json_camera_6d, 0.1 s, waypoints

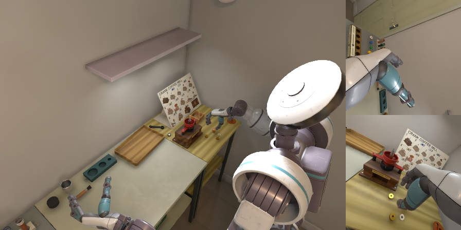R 288 72 1647, -17 75 63, -75 -52 42, 49, tips 21 25 153, 34 95 155, 9 93 154. L -298 273 835, -40 -67 63, 88 -46 6, 119, tips 21 14 152, 30 -130 154, 6 -130 154. Base. Camera 2001, 4 -78 -63
{"right": {"position": [0.288, 0.072, 1.647], "rotation": [-0.644, 0.402, -0.651, -0.746, -0.519, 0.418], "gripper": 0.049, "thumb": [0.021, 0.025, 0.153], "index": [0.034, 0.095, 0.155], "middle": [0.009, 0.093, 0.154]}, "left": {"position": [-0.298, 0.273, 0.835], "rotation": [-0.248, -0.579, -0.776, 0.884, -0.464, 0.063], "gripper": 0.119, "thumb": [0.021, 0.014, 0.152], "index": [0.030, -0.130, 0.154], "middle": [0.006, -0.130, 0.154]}, "base": [0.000, 0.000, 0.000]}

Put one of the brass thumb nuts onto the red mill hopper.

{"right": {"position": [0.319, 0.109, 1.663], "rotation": [-0.656, 0.407, -0.636, -0.741, -0.511, 0.437], "gripper": 0.035, "thumb": [0.021, 0.029, 0.153], "index": [0.034, 0.088, 0.155], "middle": [0.009, 0.088, 0.154]}, "left": {"position": [-0.298, 0.272, 0.834], "rotation": [-0.247, -0.580, -0.776, 0.883, -0.464, 0.066], "gripper": 0.119, "thumb": [0.021, 0.013, 0.152], "index": [0.030, -0.130, 0.154], "middle": [0.006, -0.130, 0.154]}, "base": [0.000, 0.000, 0.000]}
